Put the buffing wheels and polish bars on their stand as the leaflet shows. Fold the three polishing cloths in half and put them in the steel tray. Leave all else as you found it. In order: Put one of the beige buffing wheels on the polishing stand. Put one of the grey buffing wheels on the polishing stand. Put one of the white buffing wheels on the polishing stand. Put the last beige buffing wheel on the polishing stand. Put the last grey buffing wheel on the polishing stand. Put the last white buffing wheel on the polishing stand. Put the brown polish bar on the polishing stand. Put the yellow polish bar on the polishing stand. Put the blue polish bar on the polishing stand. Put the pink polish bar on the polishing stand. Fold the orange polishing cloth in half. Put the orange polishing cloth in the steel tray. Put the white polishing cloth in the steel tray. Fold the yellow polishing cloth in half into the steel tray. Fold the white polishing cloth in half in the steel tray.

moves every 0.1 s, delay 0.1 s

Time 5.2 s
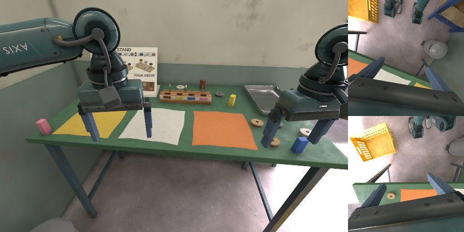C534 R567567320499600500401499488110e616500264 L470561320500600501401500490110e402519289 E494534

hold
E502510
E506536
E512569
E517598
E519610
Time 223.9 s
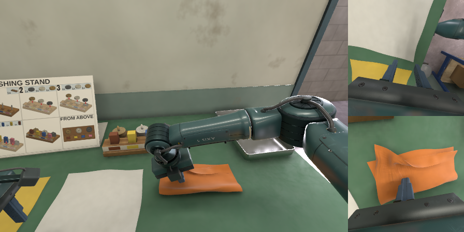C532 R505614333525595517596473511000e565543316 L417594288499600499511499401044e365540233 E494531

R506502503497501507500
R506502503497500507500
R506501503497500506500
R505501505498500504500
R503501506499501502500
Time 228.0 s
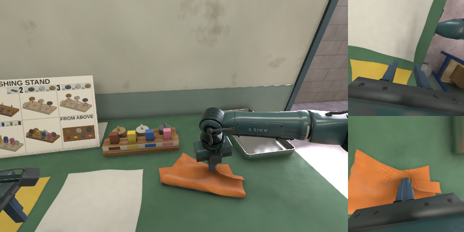C532 R533614345513599510598486512000e592544307 L417594288499600499511499401044e365540234 E494531

R511500501
R511500501
R510500501
R510500501
R510500501
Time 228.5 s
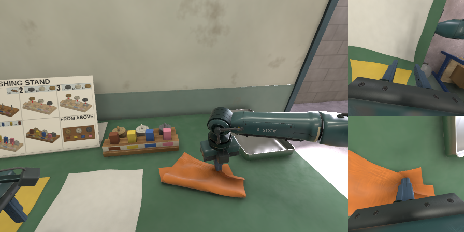C532 R538614346513599510598486512000e596544305 L417594288499600499511499401044e365540233 E494531

R511499501
R510499502
R510499502
R510499503e505496497
R509498503
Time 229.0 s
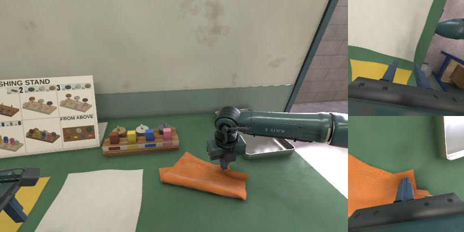C532 R544614347513599510598486512000e600544303 L417594288499600499511499401044e365540234 E494531

R510497504
R510498504
R509497504
R508496503
R507495503499500500500
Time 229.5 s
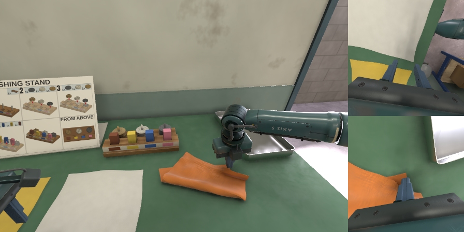C532 R548613349513599510598486512000e602543301 L417595288499600499511499401044e365540234 E494531

R505494501499500501500
R502492500498500502500
R500491498498500503500
R500490498498500503500
R499490497498500503500
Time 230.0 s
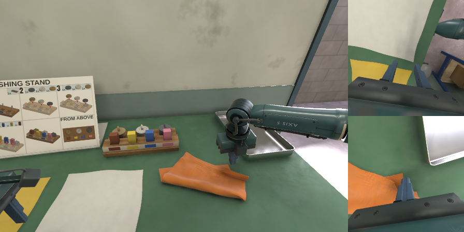C532 R550609349509599508599490512000e604542300 L417595288499600499511499401044e365540233 E494531

R499490498498500503500
R499490498498500503500
R499489498498500502500
R499490498497501502500
R499490498497501503500
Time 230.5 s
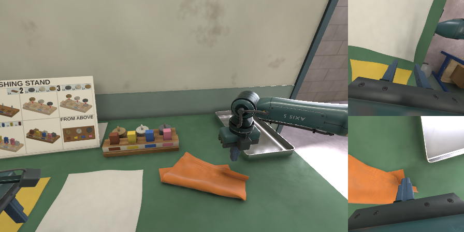C532 R550603348505600504599495512000e605540299 L417595288499600499511499401044e365540234 E494531

R499490498498500503500
R500490498498500503500
R500492498
R500494499499500501500
hold
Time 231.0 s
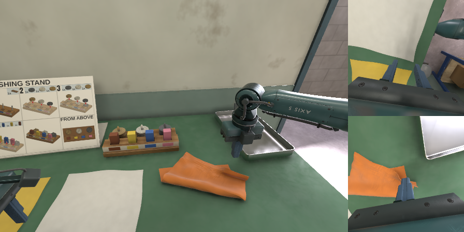C532 R549599347500600500599500512000e606539298 L417595288499600499511499401044e365540234 E494531

hold
R500500500
hold
R499500500
R494502500
R488504500
R481506500
